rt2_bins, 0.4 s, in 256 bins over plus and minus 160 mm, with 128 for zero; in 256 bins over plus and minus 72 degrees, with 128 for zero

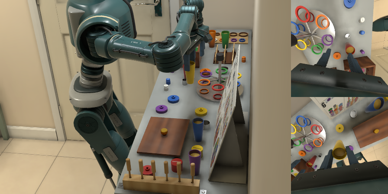R 367 -149 201, -1 1 -100, -48 -88 0, 40. L 410 72 150, 0 0 -100, -80 60 0, 54. Base. Camera 251 -1705 1009, -4 86 -52, 100 -1 -8

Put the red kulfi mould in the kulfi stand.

0 199 160 137 128 128 128 184 104 151 107 128 128 161 130 128 128 128
